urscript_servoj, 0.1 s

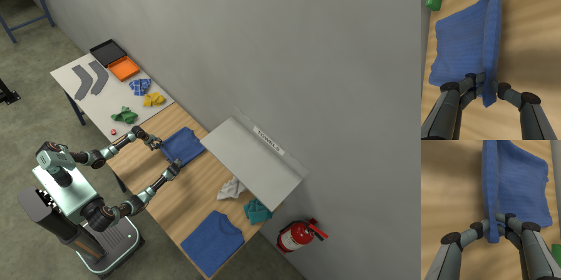R joints 29 -7 70 17 -73 -4, 664 -96 68, 40 38 -83, 90 -1 43, 5, tips 0 -9 142, 12 13 146, -12 13 146. L joints 30 -7 68 16 -73 -5, 667 89 68, 40 -39 -83, -90 1 -44, 3, tips 0 7 141, 12 -14 145, -12 -13 145. Torso joints 761. Base. Camera 86 -769 1944, 41 30 -86, 71 -70 10
servoj([0.5048, -0.1146, 1.2166, 0.2899, -1.2763, -0.0730]) # right
rq_move(246) # right
set_thumb([0.000, -0.009, 0.142]) # right
set_index([0.012, 0.013, 0.146]) # right
set_middle([-0.012, 0.013, 0.146]) # right
servoj([0.5211, -0.1260, 1.1908, 0.2843, -1.2697, -0.0872]) # left
rq_move(249) # left
set_thumb([0.000, 0.007, 0.141]) # left
set_index([0.012, -0.014, 0.145]) # left
set_middle([-0.012, -0.013, 0.145]) # left
set_torso([0.761])
set_base([0.000, 0.000, 0.0000])

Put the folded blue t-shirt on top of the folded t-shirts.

servoj([0.5065, -0.1158, 1.2732, 0.2902, -1.3126, -0.0684]) # right
rq_move(255) # right
set_thumb([0.000, -0.001, 0.139]) # right
set_index([0.012, 0.003, 0.142]) # right
set_middle([-0.012, 0.002, 0.142]) # right
servoj([0.5170, -0.1303, 1.2549, 0.2805, -1.3029, -0.0776]) # left
rq_move(255) # left
set_thumb([0.000, -0.014, 0.128]) # left
set_index([0.012, 0.009, 0.134]) # left
set_middle([-0.012, 0.010, 0.134]) # left
